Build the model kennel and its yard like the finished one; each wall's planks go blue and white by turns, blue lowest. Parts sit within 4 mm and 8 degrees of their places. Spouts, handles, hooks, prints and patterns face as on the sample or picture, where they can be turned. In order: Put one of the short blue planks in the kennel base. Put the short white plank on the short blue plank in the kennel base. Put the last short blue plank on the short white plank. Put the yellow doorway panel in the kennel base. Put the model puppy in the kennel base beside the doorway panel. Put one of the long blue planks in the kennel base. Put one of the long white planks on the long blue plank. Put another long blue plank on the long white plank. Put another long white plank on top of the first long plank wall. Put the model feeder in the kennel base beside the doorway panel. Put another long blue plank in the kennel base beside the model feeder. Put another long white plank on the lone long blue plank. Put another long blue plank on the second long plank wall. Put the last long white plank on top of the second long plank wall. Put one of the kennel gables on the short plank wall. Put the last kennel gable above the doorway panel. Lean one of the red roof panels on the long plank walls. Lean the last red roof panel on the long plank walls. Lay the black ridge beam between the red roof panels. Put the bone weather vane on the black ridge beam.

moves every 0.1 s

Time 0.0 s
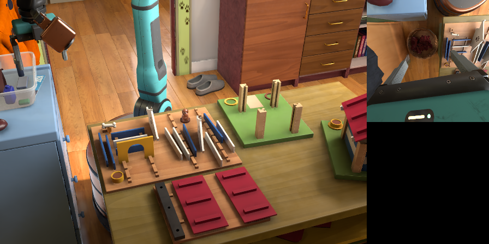C535 R398641520500600500588500548110

R500499502500500500460
R503496501500499500460
R506492501500496500460
R514491499500491500460
R521495499500486500460
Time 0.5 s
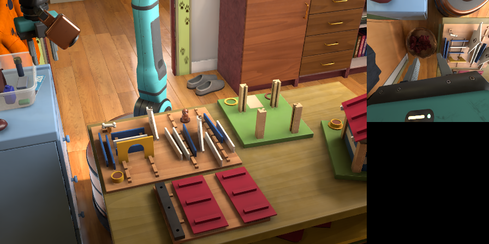C535 R400639520500600500585500552044

R528501497500481500473
R532507497500479500500
R534512496500477500500
R534515497500477500500
R534516497499477499500
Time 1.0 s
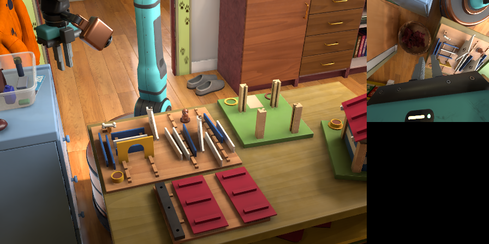C535 R415644518499600501562500579017

R534518497500478499500
R534520496500478499500
R535522496500477500500
R534523497499477500500
R534524497499477500500
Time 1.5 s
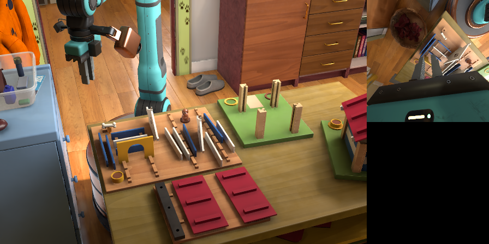C535 R431654516499600500530500595017

R534526496500478499500
R534529496500477499500
R534531496500477499500
R534533497500477500500
R534537496500478500500
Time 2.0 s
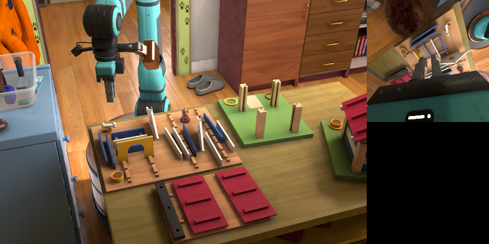C535 R446668514499600500495500600017

R534543496500478500500
R530549497500480499500
R525556498500483499500
R516557499500489499500
R508555500
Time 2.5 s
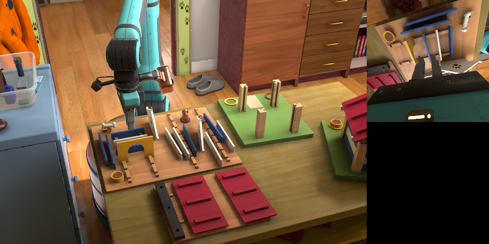C535 R457692512500600500469499595017

R502544501
R500531502
R500517501
R501507501
hold
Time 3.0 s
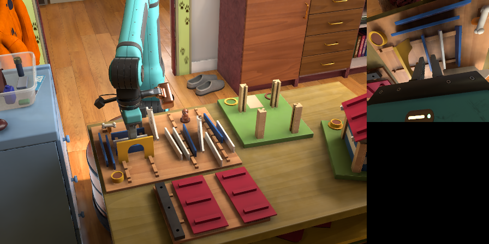C535 R457703512500600500469500595017

hold
hold
hold
hold
R500498502
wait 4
R500503501
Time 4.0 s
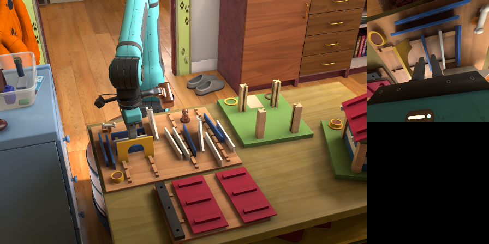C535 R457703512500600500469500595017

R500508500
R500514500
R500516500
R500514501
R500509501
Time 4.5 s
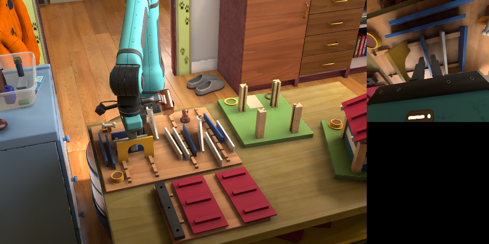C535 R457709512500600500469500595017

R500504501
hold
hold
R500499501500500500483
hold
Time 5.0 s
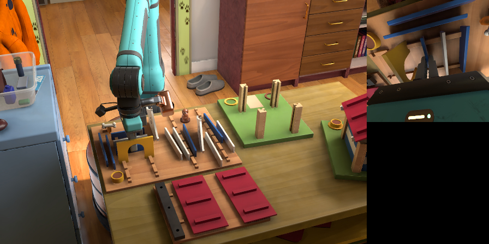C535 R457710512500600500469500595005

hold
hold
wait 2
R501491502
R501481502
R505466502
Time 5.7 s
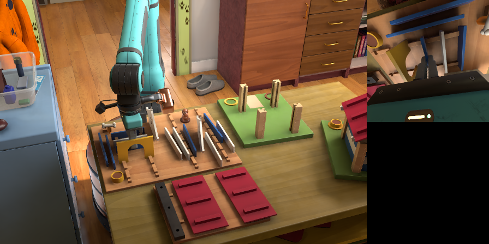C535 R457708512500600500469500595005

R510457503
R526454505
R541457507500501499500
R554464509
R559469510
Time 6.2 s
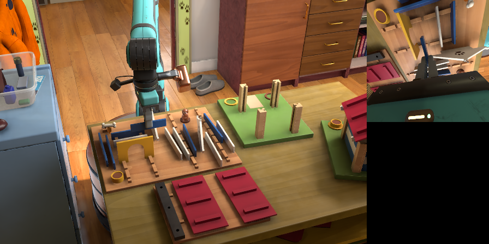C535 R472688515500600501470500595005

R562474511500501498500
R563477512
R564480512500501498500
R565482512500501498500
R565484512
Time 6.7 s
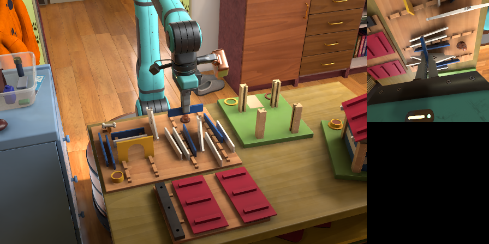C535 R500679520502600500472500596005

R565485512501501497500
R566486512
R566488511
R567490511500501498500
R567491511
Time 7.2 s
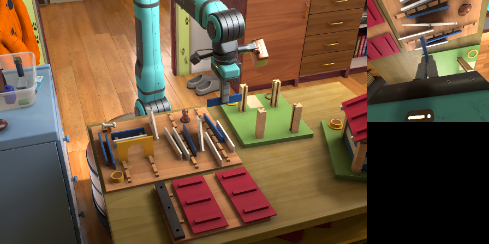C535 R529673525504600501473500596005

R567493512500501497500
R567495512501501497500
R567499512
R566502511501501498500
R560508510
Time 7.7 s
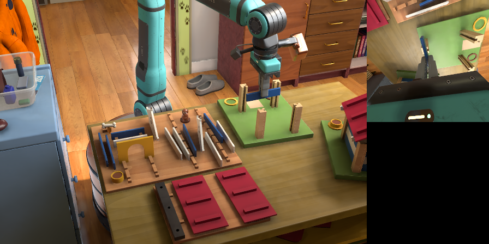C535 R559672530506600502474500597005

R551512509500501498500
R534515506
R520515504
R507510501
hold
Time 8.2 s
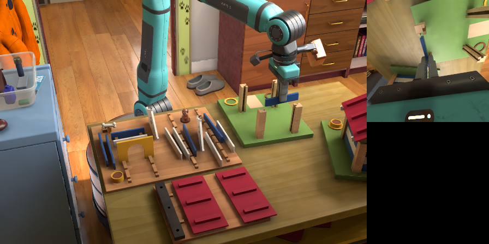C535 R571678533507600502475500597005

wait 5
R498500500
hold
hold
hold
R499502500
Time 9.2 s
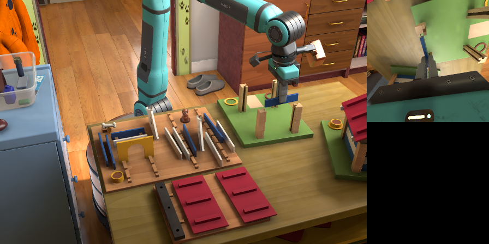C535 R571679532508600502475500597005

R499505500
R499507499500500499500
R498506500
R497505500500500500500
R497504500500500501500
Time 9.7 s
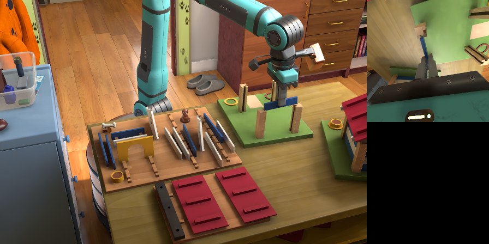C535 R570682532508600502475500597005

R498504500500500503500
R499506500499500505500
R500508501498500506500
R500512501498500506500
R500519501
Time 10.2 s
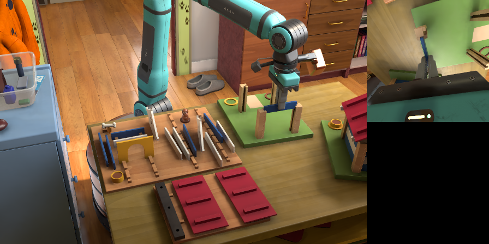C535 R570685532501600500475500597005

R499527501
R499535501
R499538501
R499538501
R499533501
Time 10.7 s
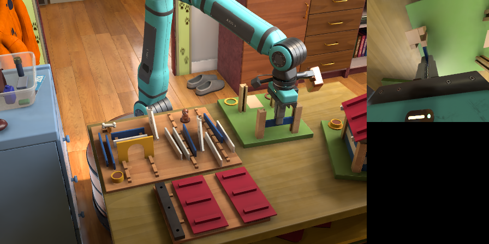C535 R570701532500600500475500597005

R499522501
R499513501500500500512
hold
hold
R499499500
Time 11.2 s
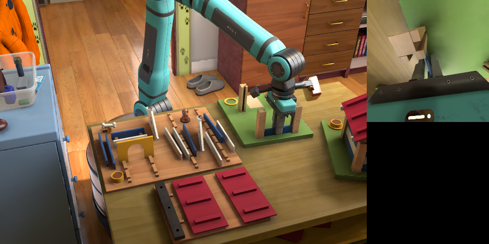C535 R570707532500600500475500597017

hold
hold
R499491500
R499481501
R496465500
R493452500
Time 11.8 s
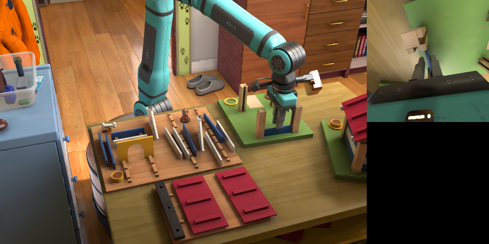C535 R570700532500600500475500597017

R486443499
R480440499
R470444499
R461449498500499500500
R452458497
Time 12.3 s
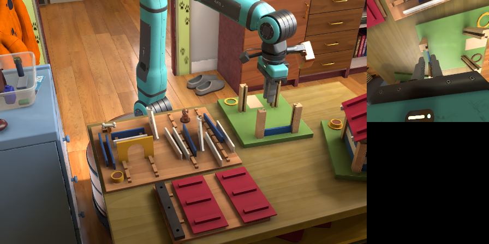C535 R560678531500600500475500597017

R445466496
R440476496500499500500
R437485496
R435493496500499501500
R435499496500499501500
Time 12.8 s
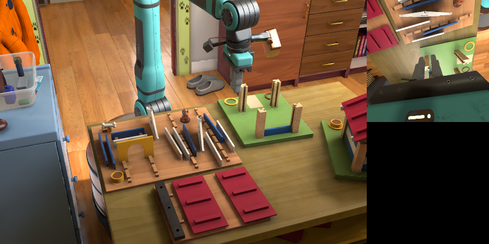C535 R532667528500600500473500596017

R435505496
R435508496
R436513496500499501500
R437516496
R438519496
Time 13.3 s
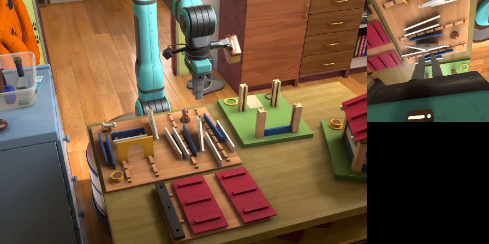C535 R506671526501600500471500596017

R438521496500499501500
R438523497
R440526496
R441529496499499501500
R442531496
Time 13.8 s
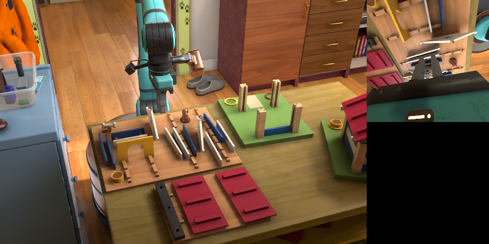C535 R477683524501600500470500595017

R443533497
R446535497500499501500
R454536497
R463534498
R475528499
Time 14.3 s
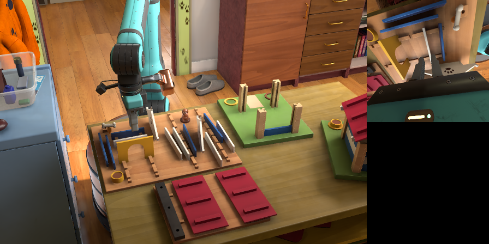C535 R456698522500600500469500595017

R485520500
R494511501
hold
hold
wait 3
R501499501
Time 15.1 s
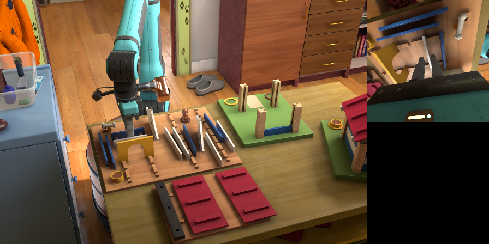C535 R453703522500600500469500595017

hold
hold
hold
R501504502
R501509503
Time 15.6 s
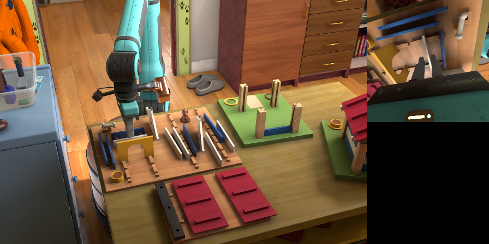C535 R454704522500600500469500595017

R500515503
R500517502
R500514501
R500510501
hold
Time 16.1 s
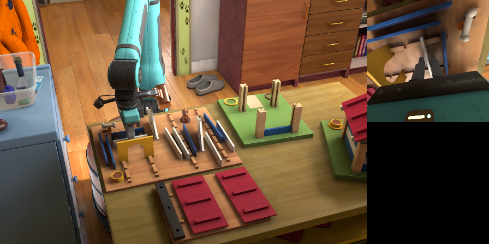C535 R454710522500600500469500595017

hold
hold
R500499501500500500483
hold
hold
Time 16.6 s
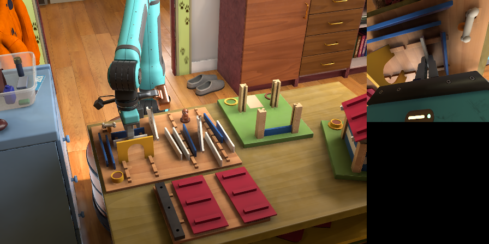C535 R454710522500600500469500595005

hold
hold
hold
R501491501
R501481501
R504465501
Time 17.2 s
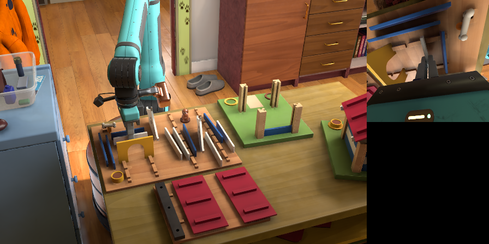C535 R454707522500600500469500595005

R509453502
R519445502
R528444503500500499500
R538448503
R545454504500501498500
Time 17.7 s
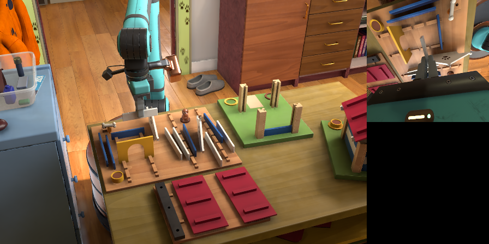C535 R463686523500600500469500595005

R552461505
R557467506
R560473506501501498500
R562478505
R563483505501501498500
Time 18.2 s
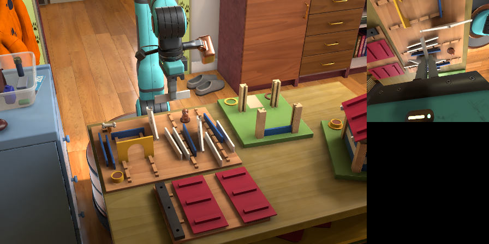C535 R490671525502600501471500596005

R564486505500501498500
R565489506500501498500
R566492506500501498500
R566495506500501498500
R566498506500501497500
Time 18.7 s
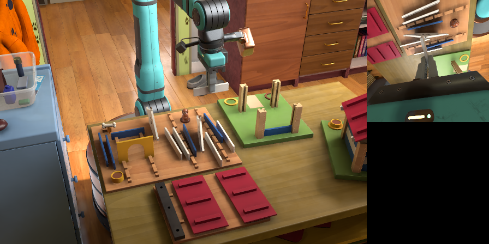C535 R516667528503600501472500596005

R566500506
R566502506501501498500
R566505506501501498500
R566508505
R565511505500501498500
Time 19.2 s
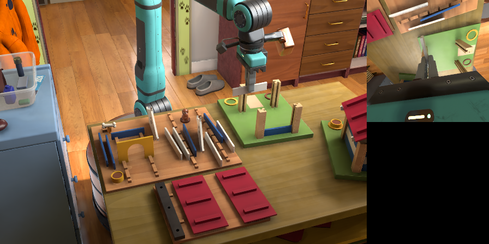C535 R548668531505600502474500597005

R563515505500501498500
R557519505
R547521504501501498500
R532520503
R518517502
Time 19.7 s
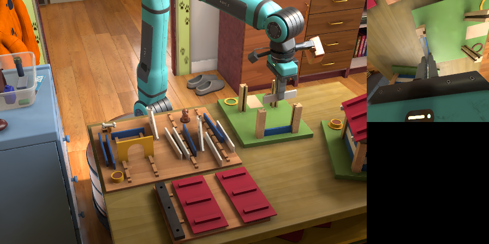C535 R570677532507600503475499597005

R507511501
hold
hold
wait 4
R498499500
hold
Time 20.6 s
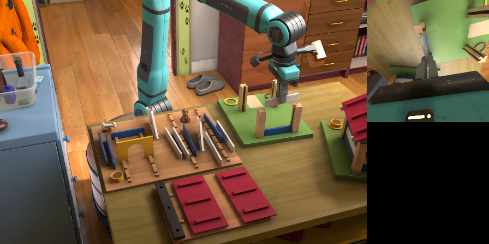C535 R571679532507600502475499597005

hold
hold
R499502500
R499506499
R499508499
R498507500500500499500
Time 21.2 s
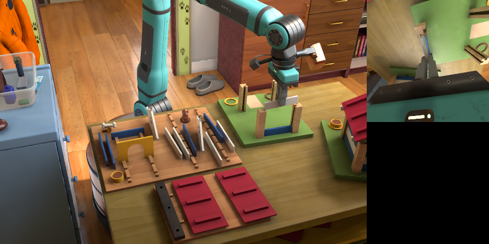C535 R571682532507600503475499597005

R497505500499500500500
R496503500499500501500
R498504500499500503500
R499506501499500505500
R500509501499500506500
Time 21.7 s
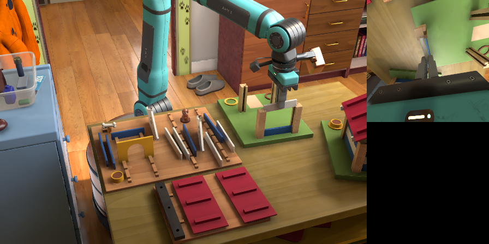C535 R570684532504600501475500597005

R500512501499500506500
R500520501
R499528501
R499533501
R499532501
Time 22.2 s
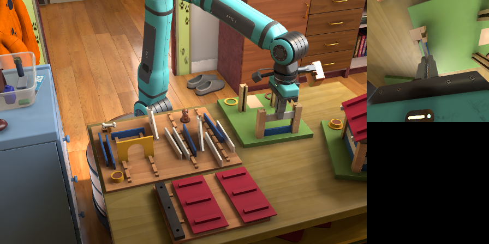C535 R570695532499600500475500597005

R499524501
R499515501500500500512
hold
hold
R499499500
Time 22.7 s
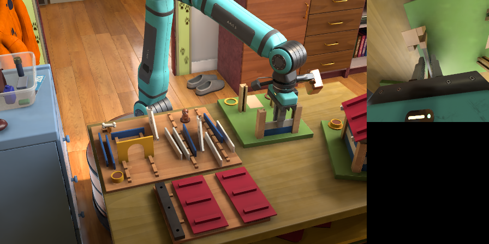C535 R571701532499600500475500597017

hold
hold
R499490501
R498480501
R493463501
R485451500
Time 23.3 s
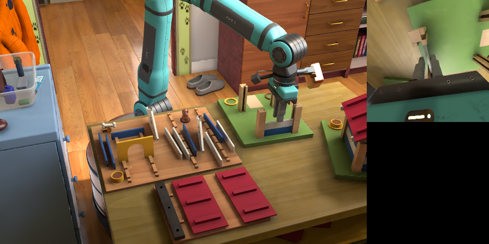C535 R569693532499600500475499597017

R473445501
R462446501500499500500
R451455501
R443463501500499500500
R437473501500499500500
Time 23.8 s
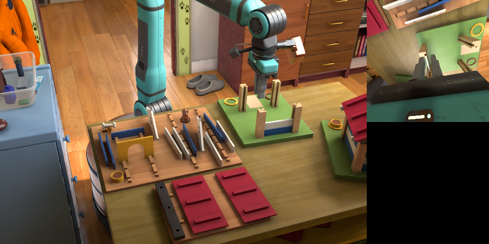C535 R550673532500600500474500597017

R434480501
R432487501
R432493501499499501500
R431498502
R431502502500499501500
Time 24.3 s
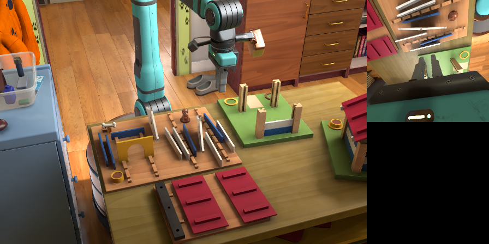C535 R520669532500600500473500596017

R431506502500499500500
R432509501
R432512501500499501500
R433515501500499501500
R434519501
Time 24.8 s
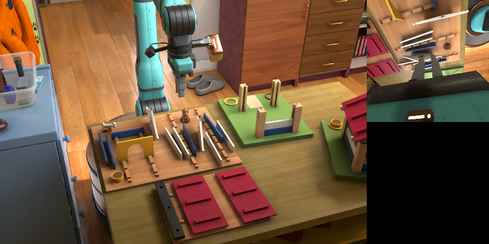C535 R491674532501600500471500596017

R435522501500499501500
R435525502
R437528501499499501500
R440533501499499501500
R444538501
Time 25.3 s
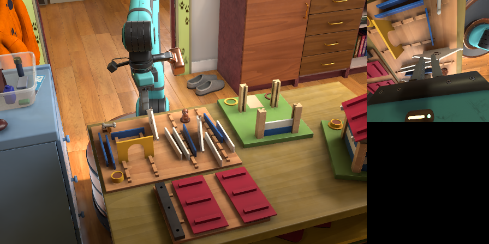C535 R463686532501600500469501595017

R453542501
R463543501
R477537501
R488528501500499501500
R496514501
